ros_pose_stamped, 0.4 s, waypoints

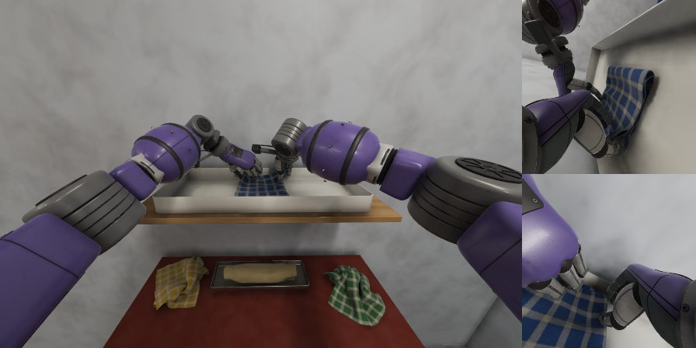R 682 -70 404, 29 0 -96, 94 -15 29, 22, tips 15 28 124, 21 65 125, 4 65 125, -13 66 122. L 682 48 402, 60 -12 -79, 21 98 0, 31, tips 15 -24 124, 21 -69 125, 4 -70 125, -12 -70 122. Base. Head 0 20. Camera 115 0 621, 94 0 -34, 0 -100 0
right_pose: {position: {x: 0.6817, y: -0.0698, z: 0.4044}, orientation: {x: 0.750, y: 0.644, z: 0.112, w: 0.098}}
right_gripper: {position: 0.0222}
right_thumb: {thumb_x: 0.0154, thumb_y: 0.0281, thumb_z: 0.1243}
right_index: {index_x: 0.0208, index_y: 0.0654, index_z: 0.1252}
right_middle: {middle_x: 0.0037, middle_y: 0.0652, middle_z: 0.1250}
right_ring: {ring_x: -0.0127, ring_y: 0.0658, ring_z: 0.1217}
left_pose: {position: {x: 0.6818, y: 0.0476, z: 0.4023}, orientation: {x: 0.098, y: 0.942, z: -0.033, w: 0.321}}
left_gripper: {position: 0.0305}
left_thumb: {thumb_x: 0.0152, thumb_y: -0.0241, thumb_z: 0.1241}
left_index: {index_x: 0.0207, index_y: -0.0694, index_z: 0.1252}
left_middle: {middle_x: 0.0038, middle_y: -0.0699, middle_z: 0.1253}
left_ring: {ring_x: -0.0122, ring_y: -0.0698, ring_z: 0.1218}
base: {forward: 0.0000, left: 0.0000, turn_left: 0.000}
head: {pan: -0.001, tilt: 0.352}

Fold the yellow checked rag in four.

right_pose: {position: {x: 0.6748, y: -0.0802, z: 0.4303}, orientation: {x: 0.750, y: 0.644, z: 0.112, w: 0.098}}
right_gripper: {position: 0.0227}
right_thumb: {thumb_x: 0.0155, thumb_y: 0.0275, thumb_z: 0.1248}
right_index: {index_x: 0.0206, index_y: 0.0657, index_z: 0.1254}
right_ring: {ring_x: -0.0127, ring_y: 0.0659, ring_z: 0.1221}
left_pose: {position: {x: 0.6758, y: 0.0713, z: 0.4174}, orientation: {x: 0.098, y: 0.942, z: -0.033, w: 0.321}}
left_gripper: {position: 0.0308}
left_thumb: {thumb_x: 0.0151, thumb_y: -0.0243, thumb_z: 0.1241}
left_index: {index_x: 0.0207, index_y: -0.0698, index_z: 0.1252}
left_middle: {middle_x: 0.0037, middle_y: -0.0698, middle_z: 0.1253}
left_ring: {ring_x: -0.0121, ring_y: -0.0700, ring_z: 0.1218}
base: {forward: -0.0002, left: 0.0000, turn_left: 0.000}
head: {pan: -0.001, tilt: 0.350}
